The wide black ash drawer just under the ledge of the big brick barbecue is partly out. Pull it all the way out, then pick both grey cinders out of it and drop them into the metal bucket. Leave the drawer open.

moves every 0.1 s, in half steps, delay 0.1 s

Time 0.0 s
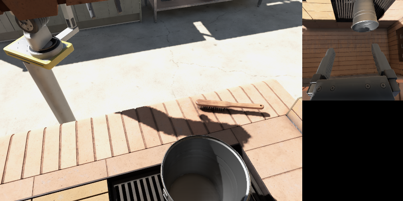C549 R465576395527573437590504543068

hold
R504510504502502498500
R512528512506504496500
R523552523512508494500
R533574533518514492500
R539588541522518493500
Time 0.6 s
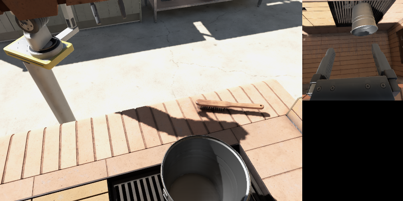C549 R469584398526576441592499540068

R543594543522520493500
R543596543522520491500
R543596543522522491500
R543596543522526493500
R543594543520528493500
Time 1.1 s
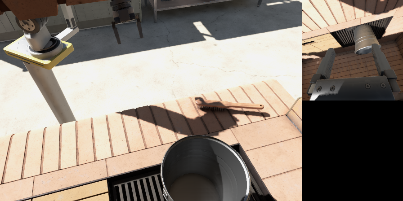C549 R480609409522585452597486520068

R541594543520528491500
R543594543520528491500
R543594543518530490500
R543594543518532490500
R541592541518534490500
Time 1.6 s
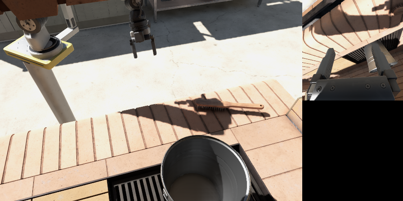C549 R491634421517591463597477490068

R541590537516534490500
R541586533516532488500
R541584531516532488500
R541580527514534488500
R541578525514534488500
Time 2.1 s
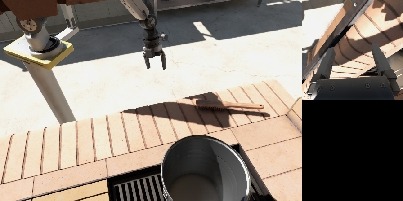C549 R503659430516595472585472455068

R539578521514534486500
R540576517514534486500
R540574515514532486500
R540572513514532486500
R540570511514534486500
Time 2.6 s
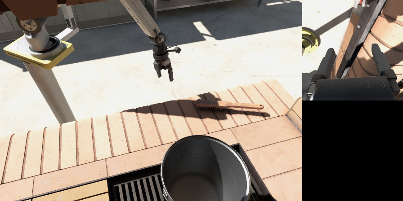C549 R513678435520596478565471430068

R540568509514534486500
R540568507514532486500
R540568507514532484500
R538564505514532484500
R536560503514530486500
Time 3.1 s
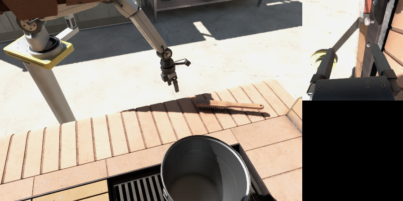C549 R523696437526595484537475411068

R530550501512524488500
R522536501508518490500
R514520500504510494500
R506508502
hold
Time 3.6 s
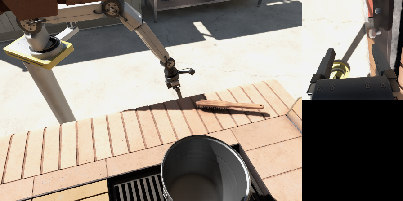C549 R529706437531594487519480404068

R500500500
hold
R504506494
R508516484
R513524476
R515528474
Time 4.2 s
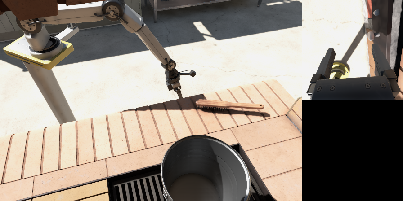C549 R530708435531594487520480404068

R515526478
R510524486
R506522492
R504520496
R506518498
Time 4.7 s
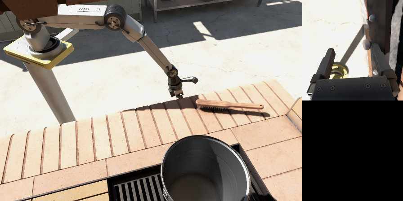C549 R533715431531594487520480404068

R504518498
R502518500
hold
R498516502
hold
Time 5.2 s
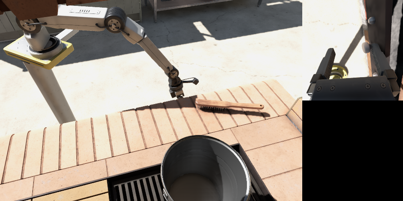C549 R534716431532594485519478404068

hold
R496516508
R494518518
R489518534
R483518552
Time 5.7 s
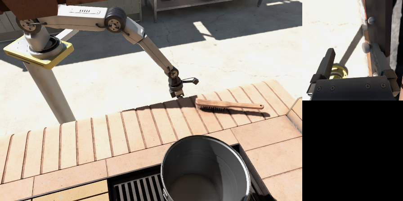C549 R534716431532593484518477404068

R476518577
R469518601
R465516615
R465516619
R465516619
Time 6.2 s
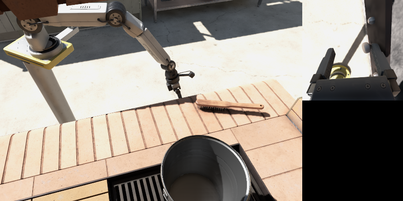C549 R531716445532593482517476405068

R465516619
R465516619
R465516619
R465516617
R465516617
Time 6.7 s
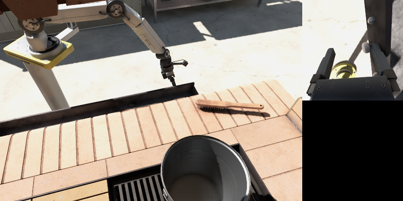C549 R525716467532593482517475405068

R467516613
R467516605
R472516589
R478516571
R483516552
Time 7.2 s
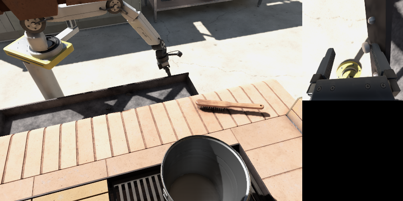C549 R520716487532593482518475405068

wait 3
R489516524
R489516528
R487516534
R487516538
R485516542
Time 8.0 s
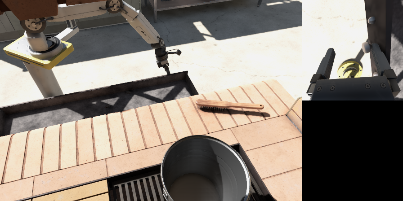C549 R519716489532593482518475405068

R487516540
R487516540
R487516538
R487516540
R487516540
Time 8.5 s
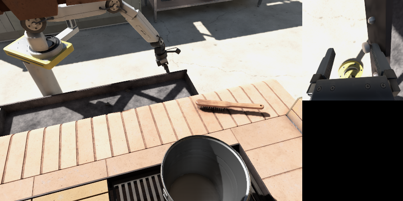C549 R518716493532593482518475405068

R487516540
R485516542
R500500500500500500500
hold
hold
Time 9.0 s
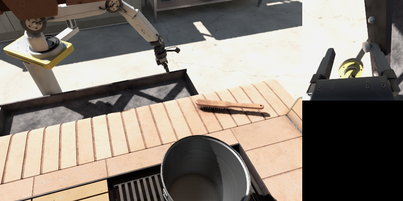C549 R518716494532592479517473405068

hold
hold
hold
R496484504
R492466506502502500500
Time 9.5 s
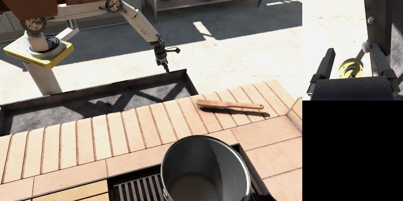C549 R518716494532593481517474405068

R490452504504510498500
R490448496508520498497
R488456488510530498500
R489468478510534500497
R487480470510536502500
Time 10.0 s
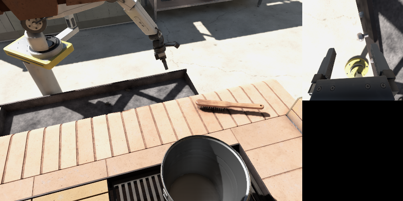C549 R515705493531593482504479402065

R485484466508538502497
R485488466508538502500
R487492468508536502500
R487494470508536502500
R489494472508536500496
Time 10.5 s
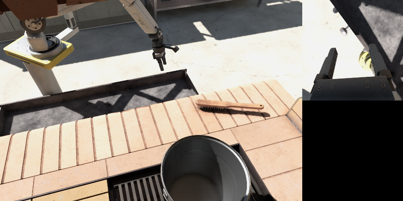C549 R512701485523595480472487405059

R489494474508538500500
R491494476508538500500
R491496478508536500500
R491496480508536500496
R491496480508538500500
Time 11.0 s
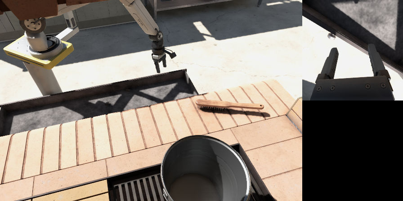C549 R509699478516597481442494419055

R490494482508538500500
R492494482508536500500
R492496482506536500497
R492498482506536502500
R492496484506536502500
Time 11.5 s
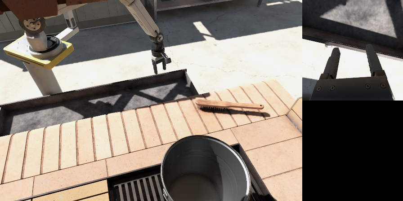C549 R506698473510598484418499443048

R492496484506536500500
R492496486506534500500
R494498490506526500500
R496498492504516500497
R498500496500508500500
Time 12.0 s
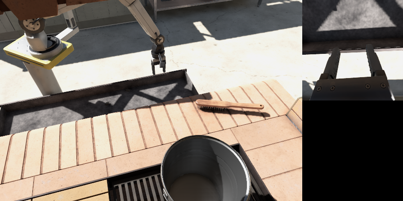C549 R504697469504599487405500470048

hold
hold
hold
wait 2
R484500494504494502500
R464502485508486502500
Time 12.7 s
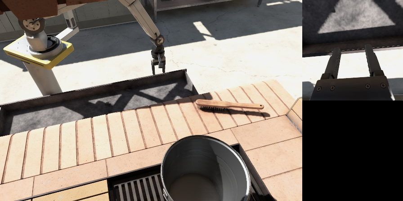C549 R504697469504599487404500474045

R443504476510478502500
R423506468512470500500
R407508462512466498500
R405508462510466496500
R433504472506476496500
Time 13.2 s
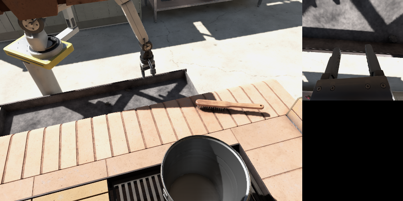C549 R488698462505600497411503454045

R466502485502486498500
R484502492
R484502494500496500500
R486500494500494498500
R484500494500494498500
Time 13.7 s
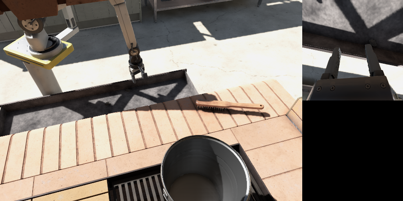C549 R477699458507600501418506443045

R484502494500496500500
R484502496502494500500
R486502496
R486502492500494498500
R484502490
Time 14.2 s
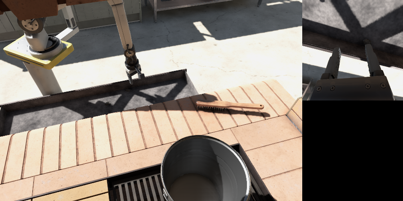C549 R473699456508600501421507439045

R486500492500494498500
R484500494
R474502491502492500500
R462504485502488498500
R452504481500484496500
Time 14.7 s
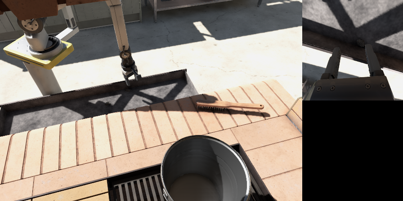C549 R468700454509600502425508434045

R451504479498484496500
R439504472496480496500
R417506462492472494500
R405508456488468494500
R407508456484468496500
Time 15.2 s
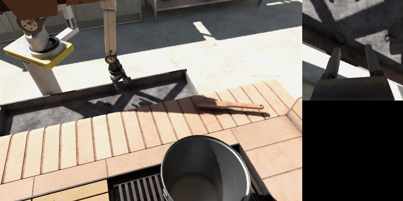C549 R453701447513599501438509422045

R425506464484472498500
R445504475488478500500
R468502485492488502500
R488500494
R498500500500498500500
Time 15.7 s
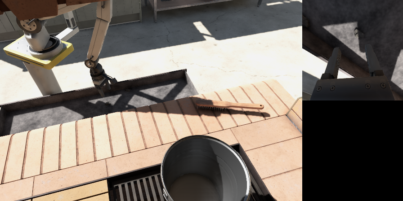C549 R435702439516599493457501410045

hold
hold
hold
R500508498498506498500
R500516494496510496497
R502528490494516492500
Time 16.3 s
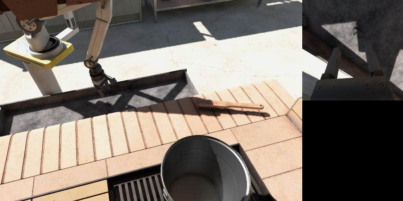C549 R435703438516598493456501410045

R502538486494520490497
R502546486494518490500
R502548486494514492500
R502542490496508496500
R502536494500504498500
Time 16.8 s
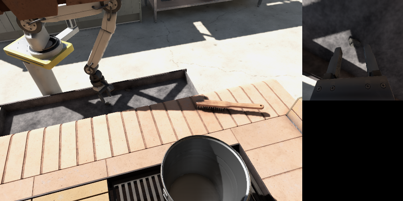C549 R435713435522596485444500417040

R502530498
R502526498500500500500
R500516500
hold
hold
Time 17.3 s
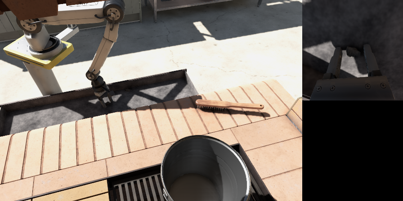C549 R436721434522596484442500418040

R500500500500500500497
hold
hold
R500500500500500500497
hold
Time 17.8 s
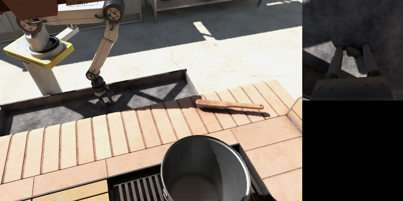C549 R436721434522596484442500418037

R500500500500500500497
hold
R500500500500500500497
hold
R500500500500500500497
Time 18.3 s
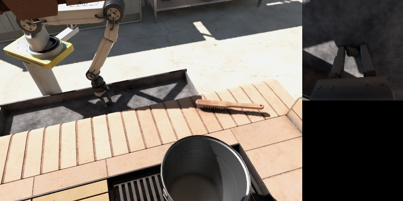C549 R436721434522596484442500418028

hold
R500500500500500500497
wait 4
R504482500
R512460502500498498500
R528436503502498494500
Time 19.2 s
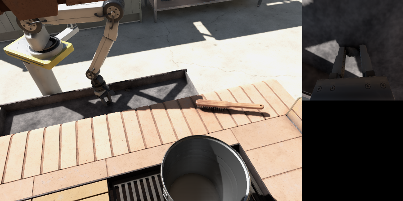C549 R437717434523596484443500418026

R542420499502500490500
R551412481500510486500
R551410461500518484500
R549412447500522482500
R548414441500522482500
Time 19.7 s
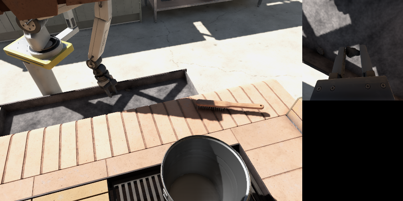C549 R448696429532593483437508423026

R546416439500522482500
R548416437499520480500
R548418435499518480500
R548420433499516480500
R550424431496514482500
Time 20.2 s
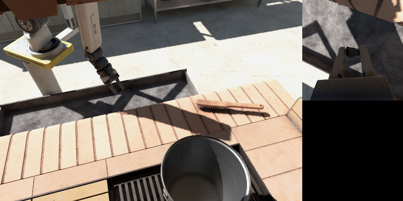C549 R460674413544587476426520435026

R552426427494514482500
R552430423494512484500
R552434421494510486500
R552438419494510488500
R552440417494508488500
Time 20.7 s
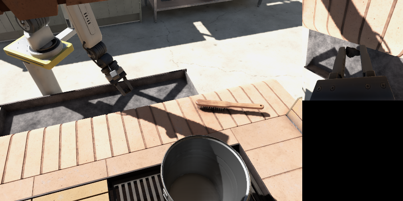C549 R474655393553578467423528443026

R552442417494506490500
R552442417494506492500
R552442417494504496500
R552444417494502496500
R550444415494502498500
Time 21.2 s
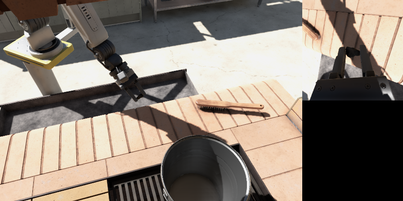C549 R489638369557572460422531445026

R550444415492500500500
R550444417492500502500
R550446417492500502500
R550448417492498502500
R550452417492498504500
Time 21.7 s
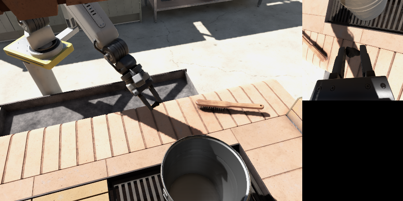C549 R501625349556570456422527443026

R552462413494498506500
R554472409494498508500
R550488413494498510500
R546500421492498510500
R544510429492498510500
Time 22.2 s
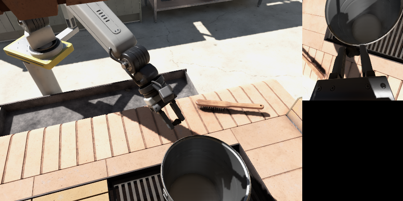C549 R514618326552571453422518440026

R538516439494500510500
R533524445494500510500
R527532451494500512500
R523542459496500512500
R519546468496502512500
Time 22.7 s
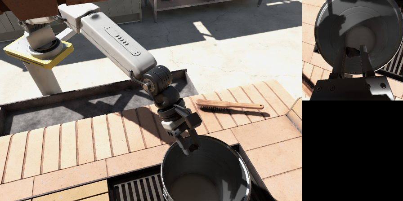C549 R523625311545574450421506439026

R513546478496502510500
R508534486498500508500
hold
hold
R500500500
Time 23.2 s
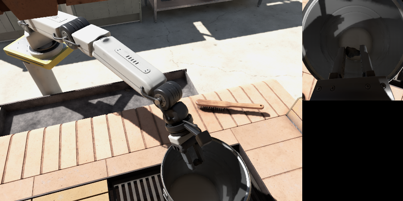C549 R526633307539576448420500440026

hold
R500500500500502500520
hold
R500500500500500500500
R500500500
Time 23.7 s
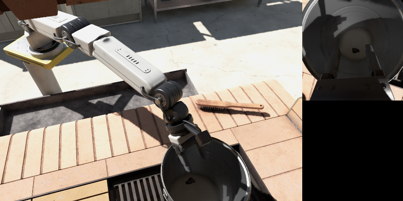C549 R526633307539576448420500440046

R498490504
R496474512502500498500
R491456524506500496500
R485446542510498496500
R478444557514498498500
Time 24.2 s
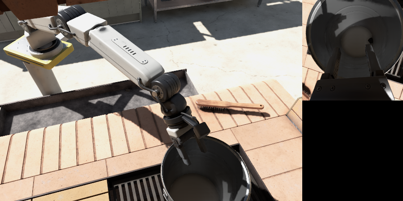C549 R524627310540577450420503440046

R470456573516498500500
R466474585518498502500
R461490597520498503500
R457504603522498503500
R455520605522498505500
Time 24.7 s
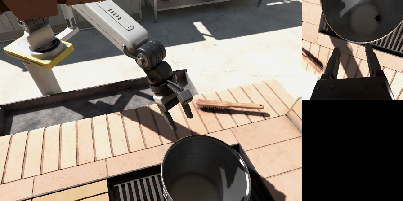C549 R516619332541584463421512440046

R457536603522498507500
R459550599520498509500
R459556597520498509500
R460560595520498509500
R460560593520500509500
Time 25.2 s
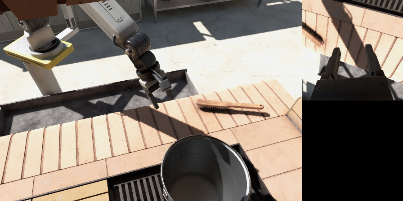C549 R505630359536591480421518441046

R462560593520500509500
R462560593518500510500
R462560593518498510500
R460560593518498510500
R460560591516498510500
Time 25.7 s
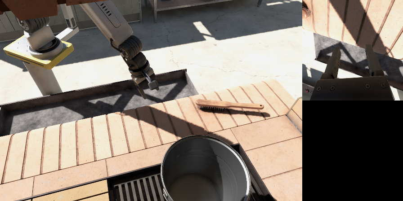C549 R494646383528596496420521444046

R460560593514498512500
R460560591514498514500
R460562591514496514500
R462564589512496514500
R462566587510496514500
